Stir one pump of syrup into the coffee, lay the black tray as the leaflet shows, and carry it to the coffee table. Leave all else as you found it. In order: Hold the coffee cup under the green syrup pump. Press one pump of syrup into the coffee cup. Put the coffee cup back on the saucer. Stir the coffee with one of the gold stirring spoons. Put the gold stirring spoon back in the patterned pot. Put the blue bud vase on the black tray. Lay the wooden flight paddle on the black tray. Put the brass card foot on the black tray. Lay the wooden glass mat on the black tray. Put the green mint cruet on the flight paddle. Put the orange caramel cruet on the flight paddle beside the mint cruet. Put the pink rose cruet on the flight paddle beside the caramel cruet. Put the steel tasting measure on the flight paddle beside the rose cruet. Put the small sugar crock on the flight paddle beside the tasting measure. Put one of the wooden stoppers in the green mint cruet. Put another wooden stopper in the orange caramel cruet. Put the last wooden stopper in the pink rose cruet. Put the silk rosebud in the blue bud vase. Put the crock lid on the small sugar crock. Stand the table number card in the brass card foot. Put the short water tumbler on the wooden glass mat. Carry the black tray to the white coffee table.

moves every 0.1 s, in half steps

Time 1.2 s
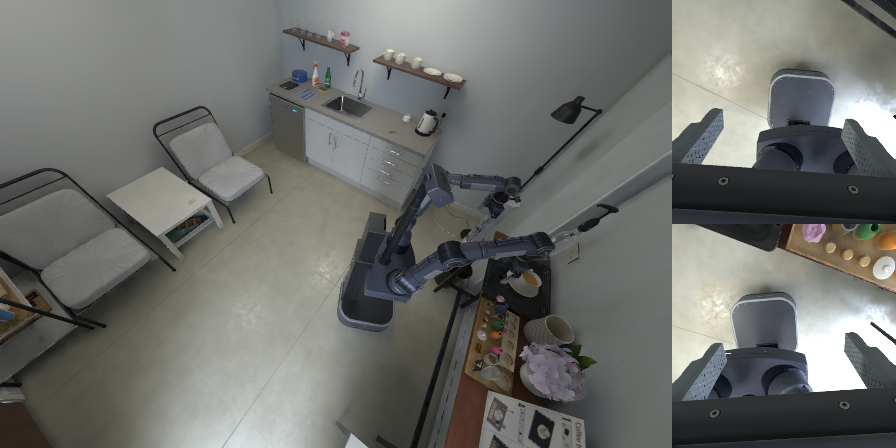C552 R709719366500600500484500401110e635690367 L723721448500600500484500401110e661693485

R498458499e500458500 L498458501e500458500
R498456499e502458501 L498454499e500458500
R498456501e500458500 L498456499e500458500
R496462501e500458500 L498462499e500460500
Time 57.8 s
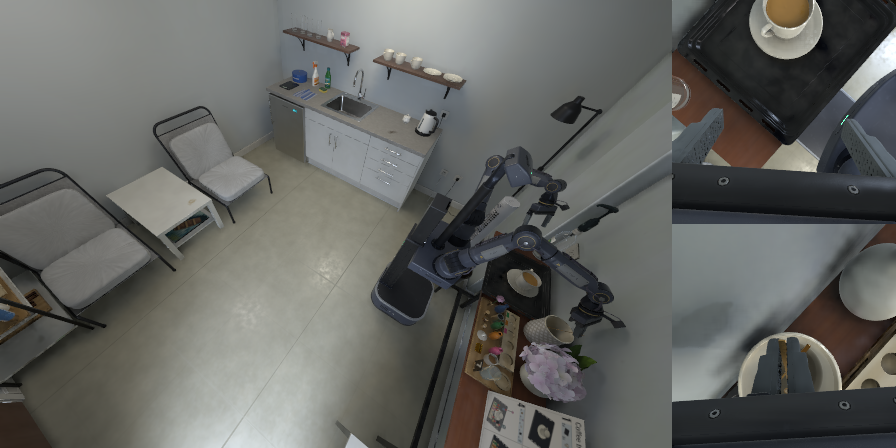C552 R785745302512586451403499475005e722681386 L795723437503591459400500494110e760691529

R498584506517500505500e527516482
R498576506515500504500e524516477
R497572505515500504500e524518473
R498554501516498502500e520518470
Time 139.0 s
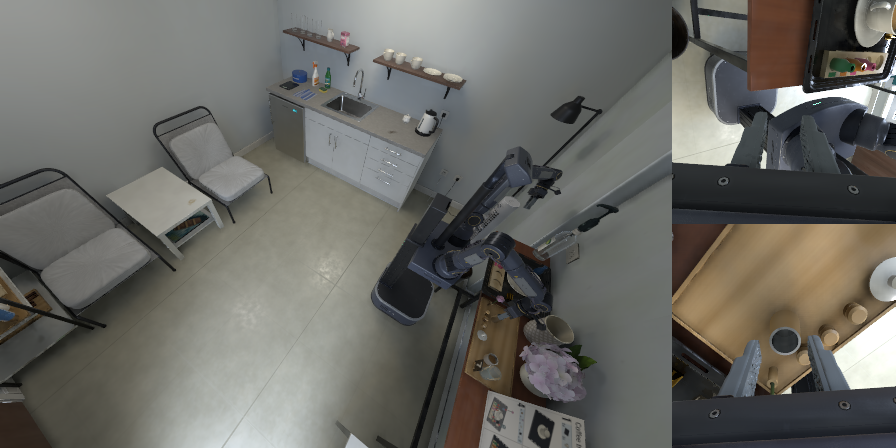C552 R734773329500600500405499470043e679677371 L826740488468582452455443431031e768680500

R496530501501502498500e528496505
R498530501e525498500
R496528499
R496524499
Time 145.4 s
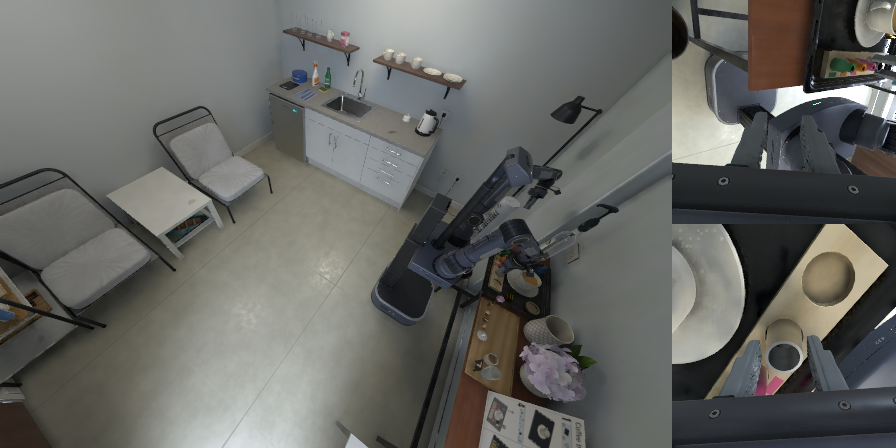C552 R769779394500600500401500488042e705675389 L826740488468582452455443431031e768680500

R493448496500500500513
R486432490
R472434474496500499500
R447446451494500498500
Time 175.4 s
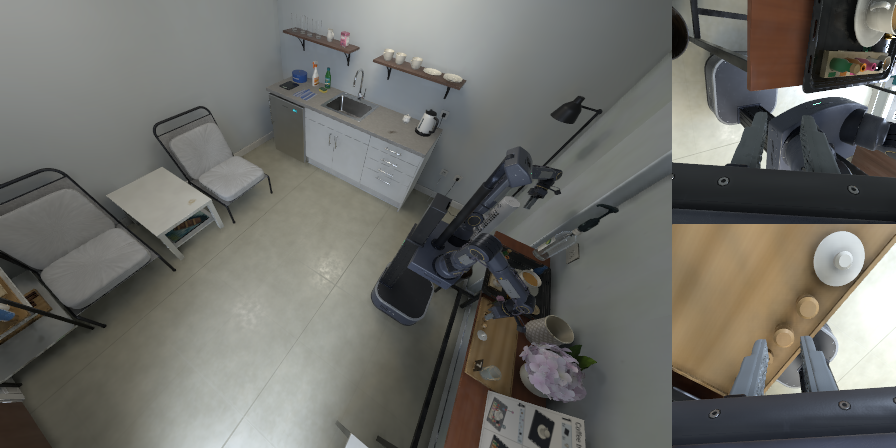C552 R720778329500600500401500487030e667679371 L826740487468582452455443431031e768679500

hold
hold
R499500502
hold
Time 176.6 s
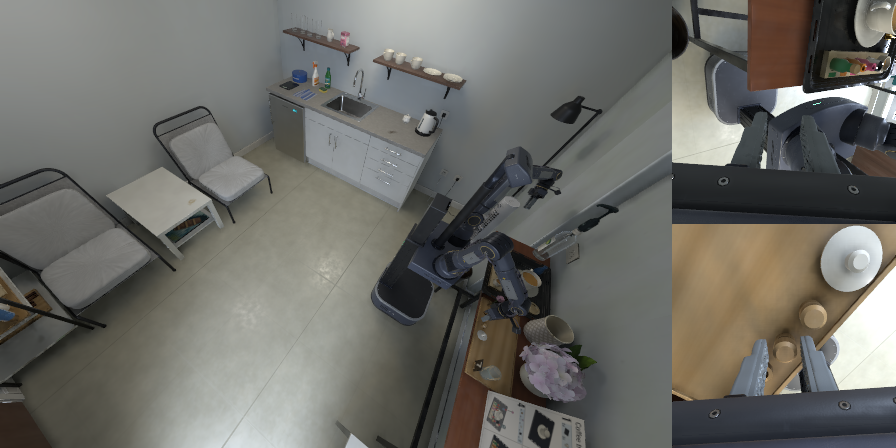C552 R720786329500600500401500487030e677677371 L826740487468582452455443431031e768679500

hold
R498498499500500500470
hold
hold
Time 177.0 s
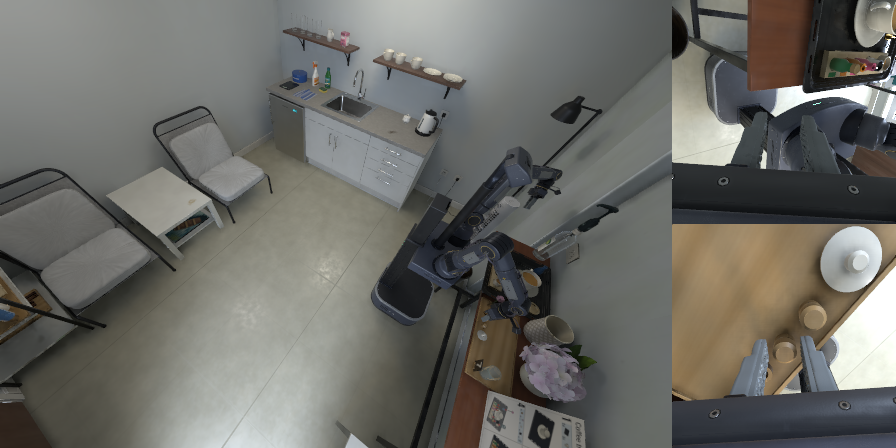C552 R720786329500600500401500487030e677677371 L826740487468582452455443431031e768679500

hold
hold
hold
R498496501
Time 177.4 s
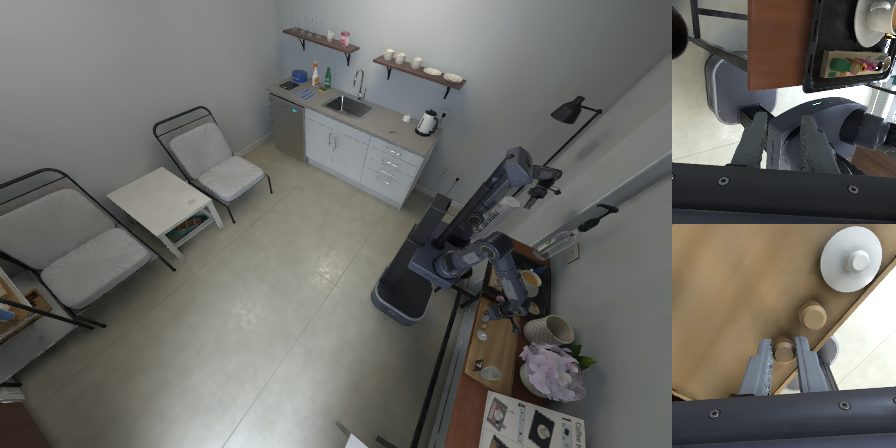C552 R720785329500600500401500487020e677677371 L826740487468582452455443431031e768679500

R498476501
R497454505
R488434522502500501500
R477420540
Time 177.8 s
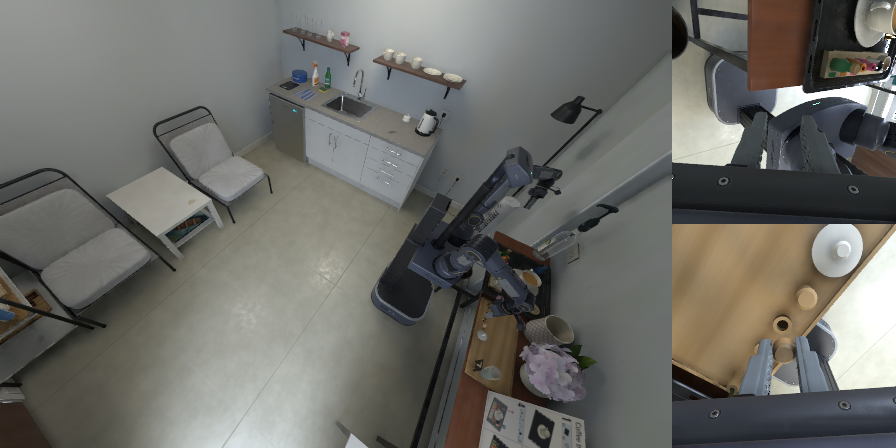C552 R719777331500600500401500487020e663681370 L826740487468582452455443431031e768679500

R479418559500500500500
R492428572e418548489
R518448583
R545468590
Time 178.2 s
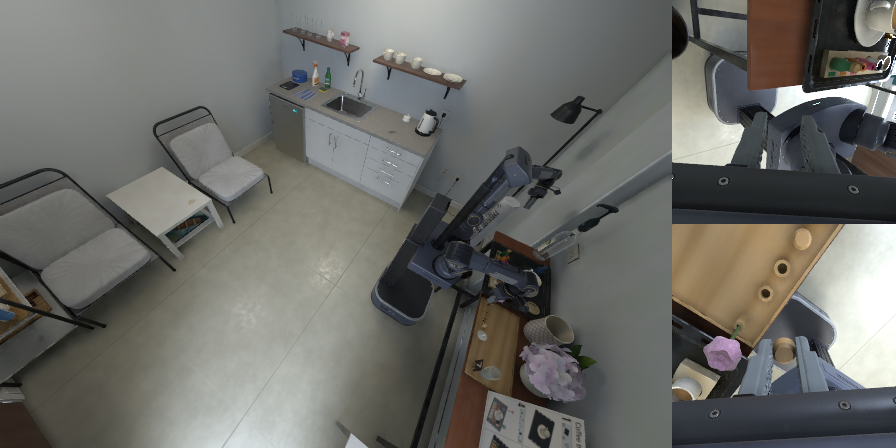C552 R720761348500600499401500487020e645690368 L825740488468582452455443431031e768680500

R558480594
R563484593
R563486593
R565486593
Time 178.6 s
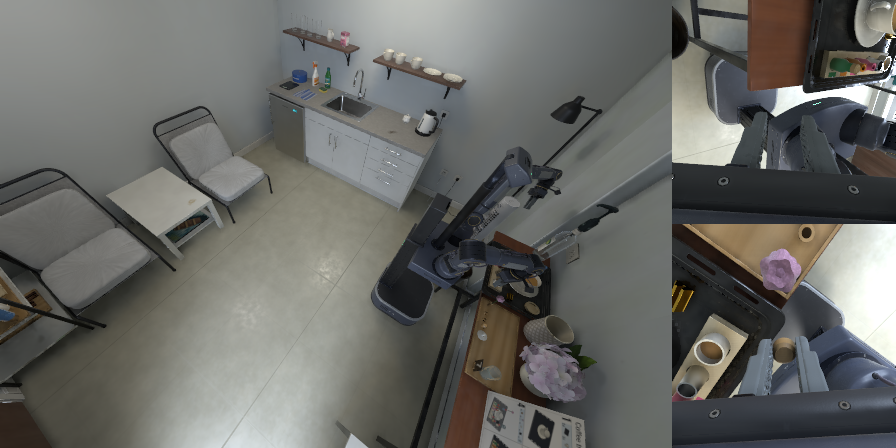C552 R733757367500600499401500487020e655685367 L826740488469582452455443431031e768680500

R567490592
R568494588
R571496586
R574502587
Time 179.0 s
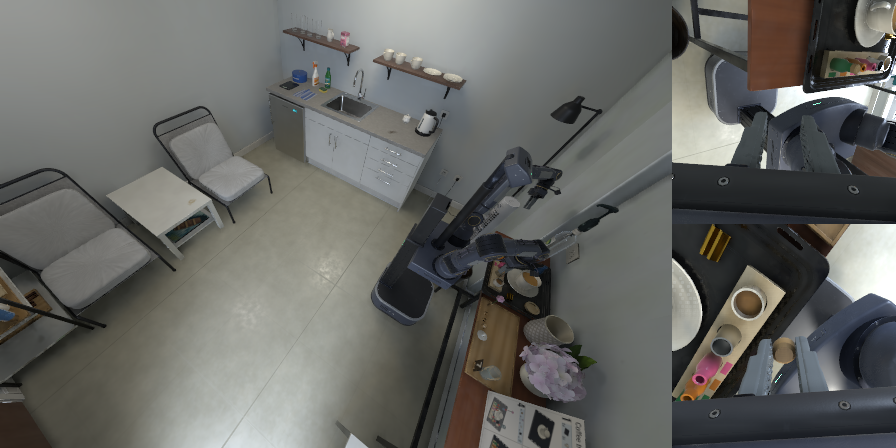C552 R749756385499600499401499487020e672678371 L826740488469582452455443431031e768680500

R576508582
R576512580e594482551
R581516577
R582520575
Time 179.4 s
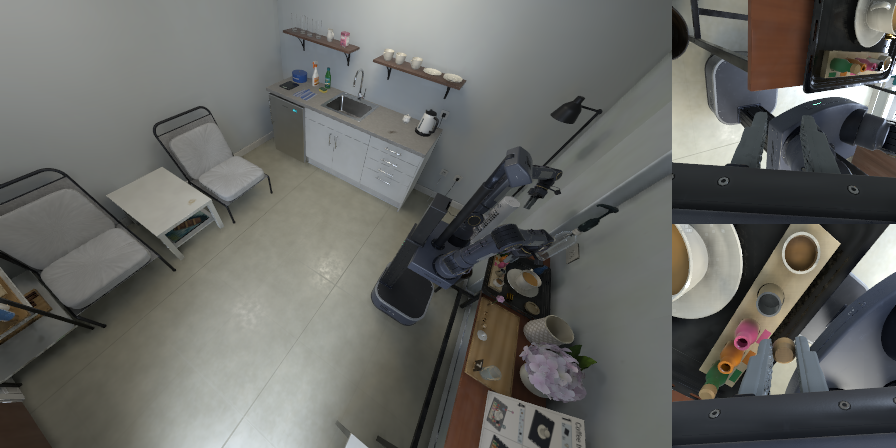C552 R766758402499600500401499487020e692674381 L826740488469582452455443431031e768679500

R581524571
R579524568
R563518553
R542512538
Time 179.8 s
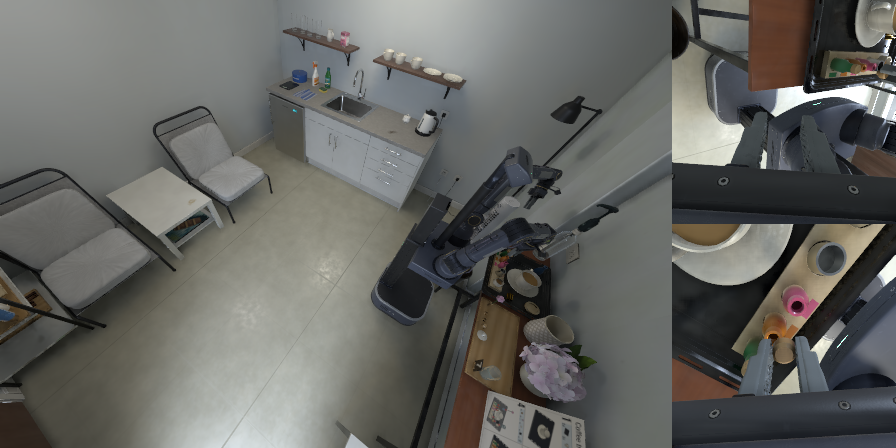C552 R781763414499600500401499487020e710676392 L826740488468582452455443431031e768679500

R522508520
hold
R498500499
hold
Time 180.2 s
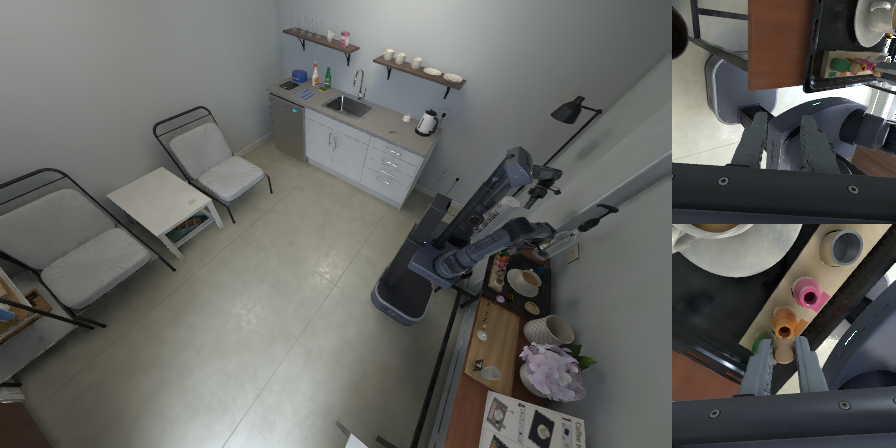C552 R783763416500600500401500487020e713677394 L826740488468582452455443431031e768679500

hold
hold
hold
R497498497
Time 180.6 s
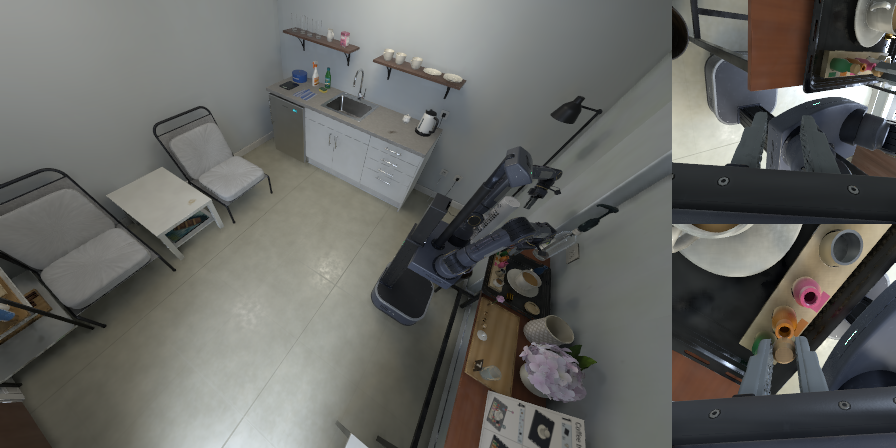C552 R783763416500600500401500487020e713677394 L826740488468582452455443431031e768679500

hold
hold
hold
R496508499
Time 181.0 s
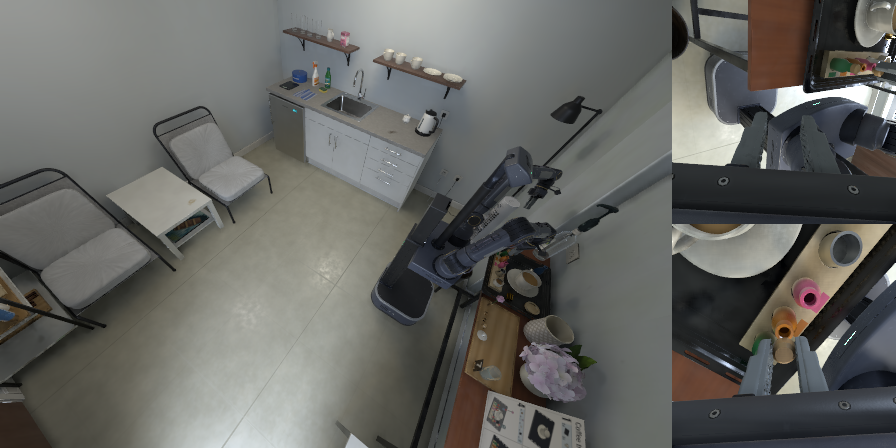C552 R783763416500600500401500487020e713677393 L826740488468582452455443431031e768679500

R496516499
R496520499
R496518499
R498518499
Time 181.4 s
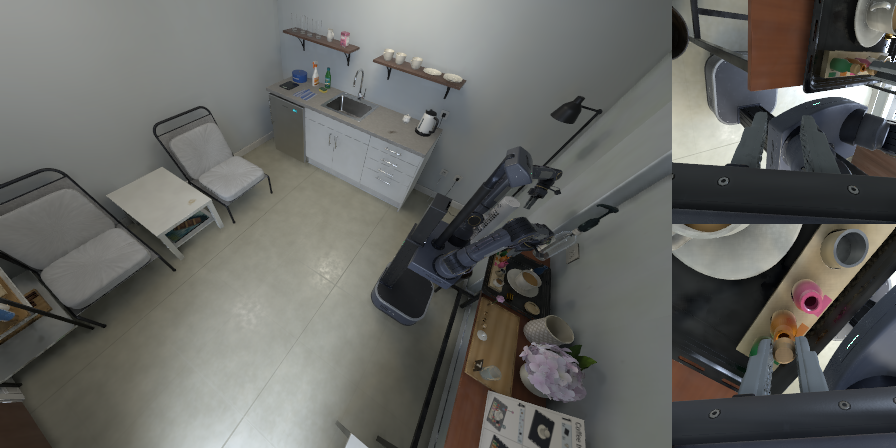C552 R783768416500600500401500487020e714677394 L826740488468582452455443431031e768679500

R498518499
R496516501
R496514501
hold
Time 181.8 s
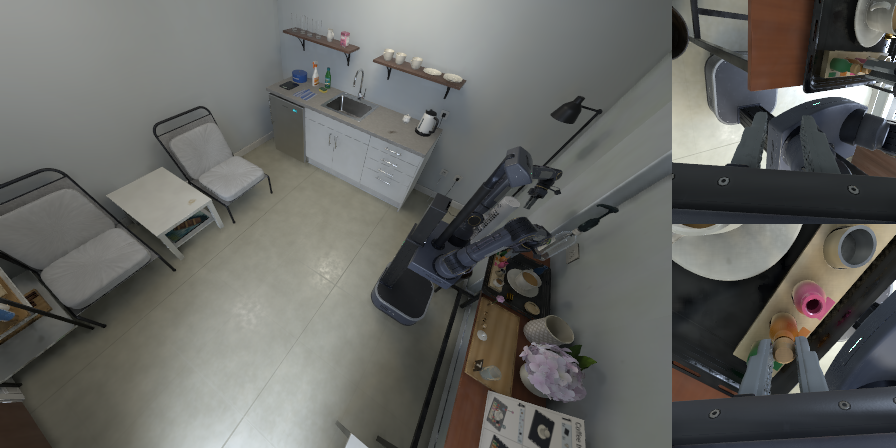C552 R783771416500600500401500487020e716678394 L826740488468582452455443431031e768679500

R498502499500500500510
R498502499500500500509
hold
hold
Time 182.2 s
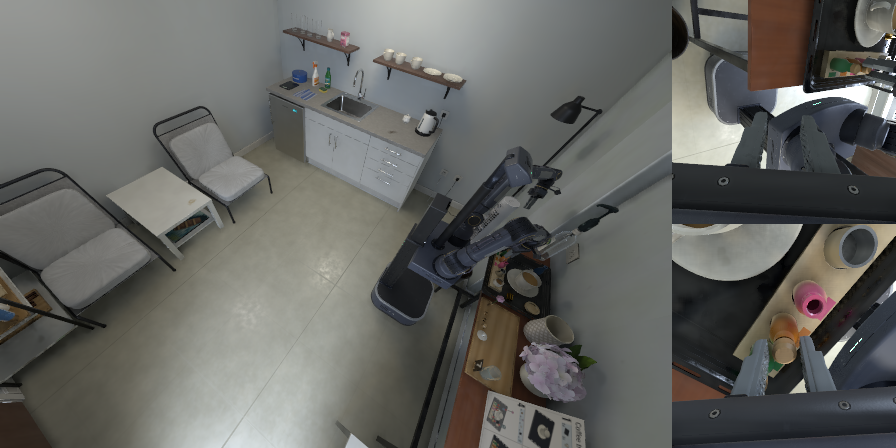C552 R783771416500600500401500487030e716678394 L826740488468582452455443431031e768679500

hold
R496498499
R496496499
R496488499
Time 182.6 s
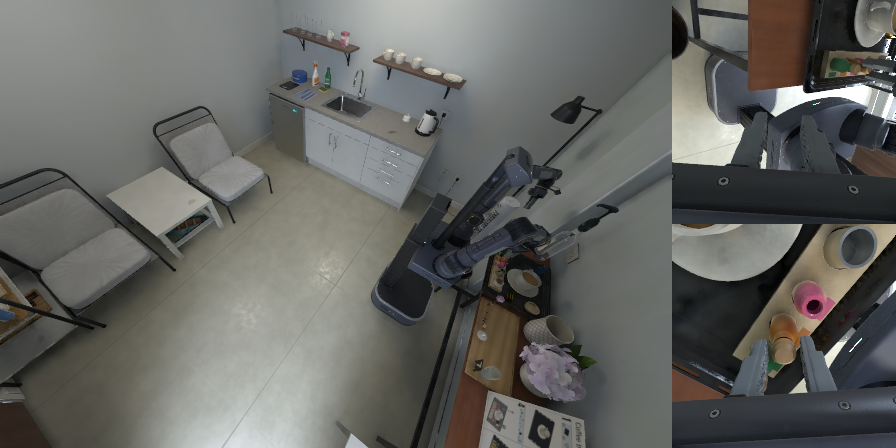C552 R783771416500600500401500487029e716678394 L826740488468582452455443431031e768679500

R498480499
R498476499
R498478501
R498486501
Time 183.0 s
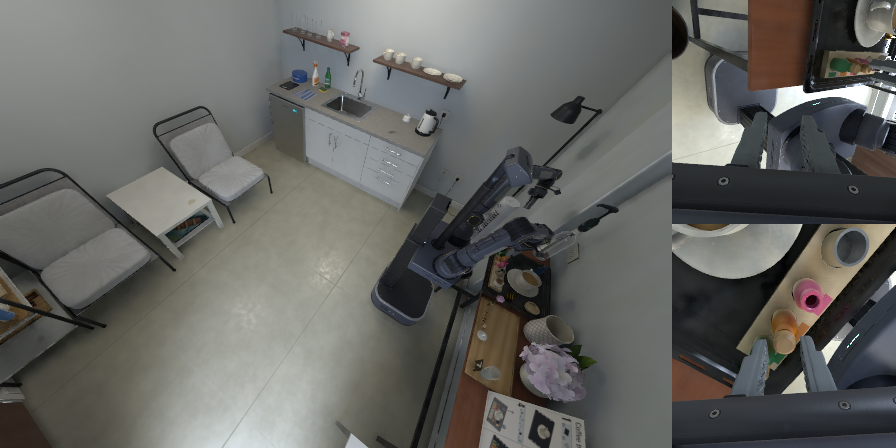C552 R783767416500600500401500487029e714677394 L826740488468582452455443431031e768679500

R496496499
hold
R496500499500500500471
hold
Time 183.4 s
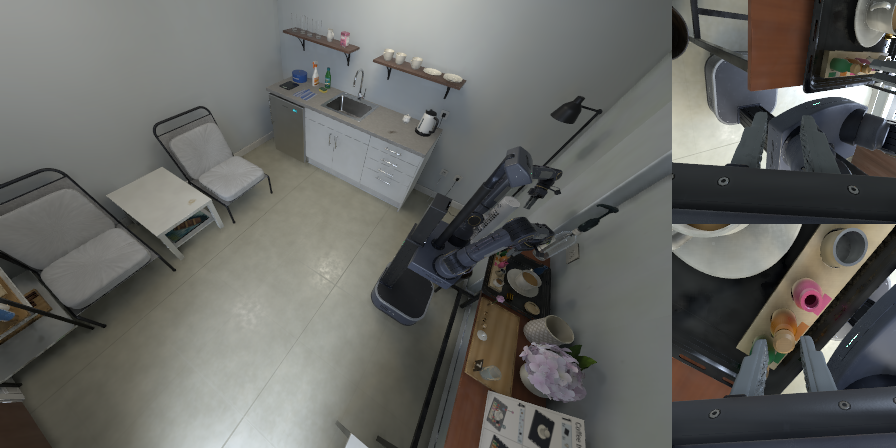C552 R783767416500600500401500487029e714677394 L826740488468582452455443431031e768679500

hold
R498498499
hold
hold
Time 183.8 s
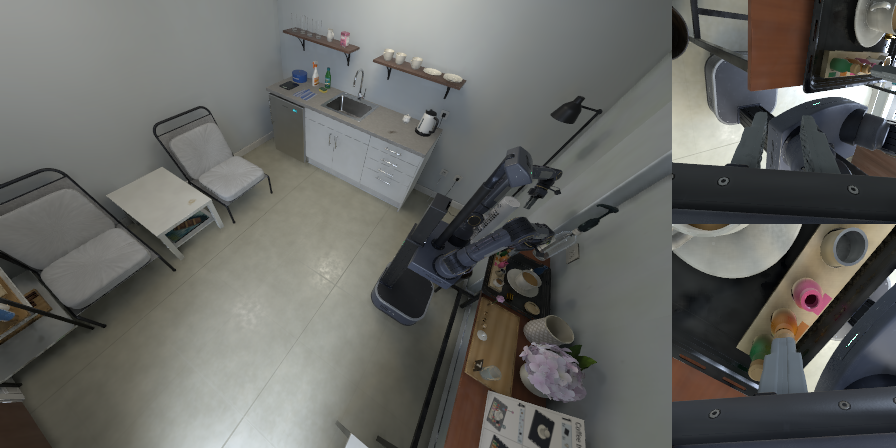C552 R783767416500600500401500487000e714677394 L826740488468582452455443431031e768679500

R496500499
R496506499
R496514499
R498520499
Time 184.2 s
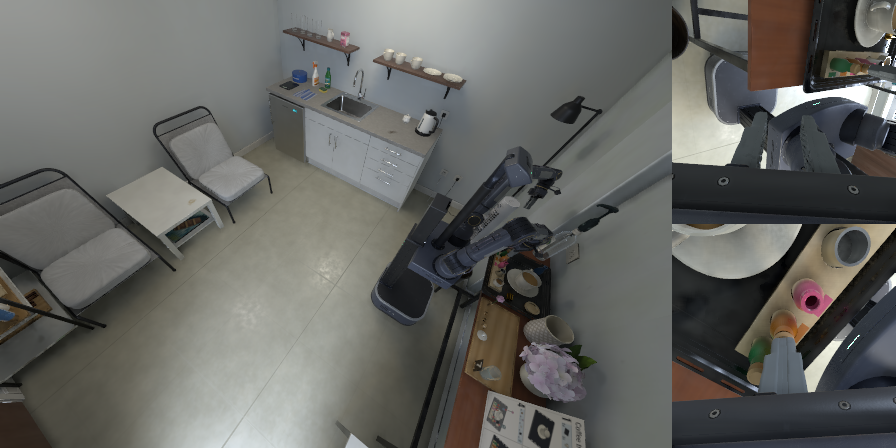C552 R783768416500600500401500487000e715677394 L826740488468582452455443431031e768679500

R498520499
R496526499
R496530499
R496532499
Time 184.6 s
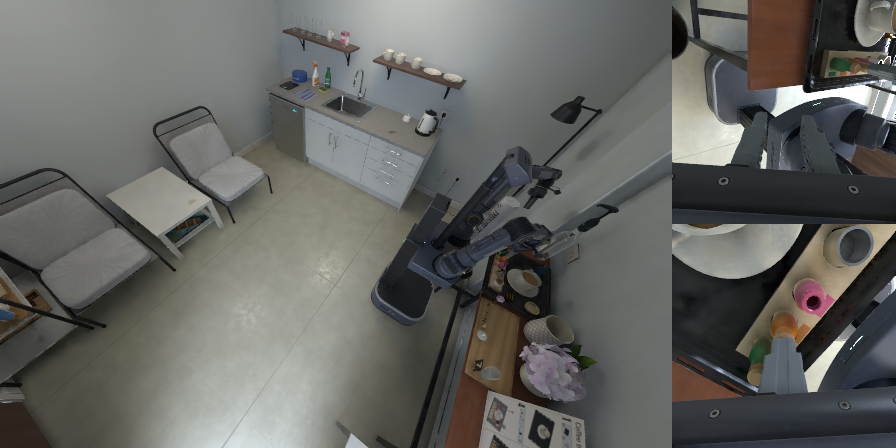C552 R783769416501600500401501487000e715677394 L825740488469582452455443431031e768679499

R497530497
R497520497
R496510499
R496498499
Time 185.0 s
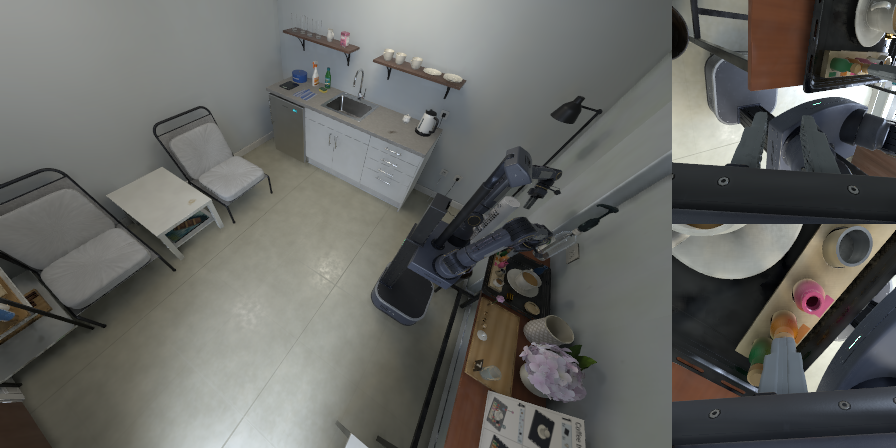C552 R783769416500600500401500487000e715678394 L826740488468582452455443431031e768680500

R496488499
R496488499
R496492499500500500530
hold
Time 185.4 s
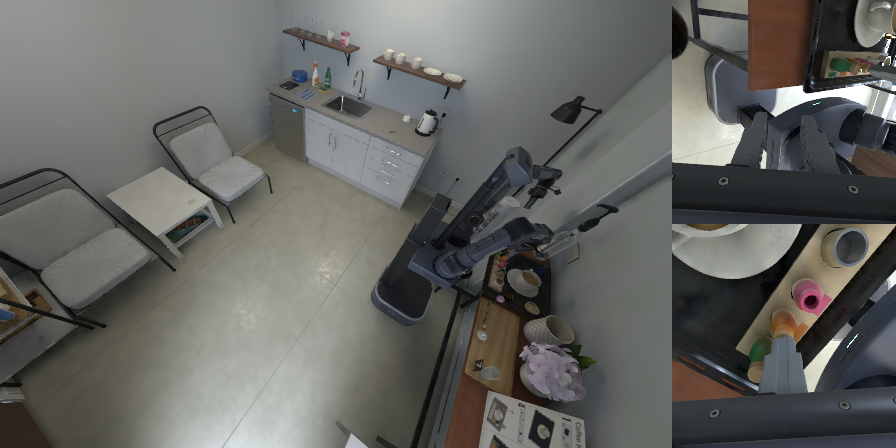C552 R783767416499600500401499487000e715677394 L826740488468582452455443431031e768680500

hold
hold
hold
hold
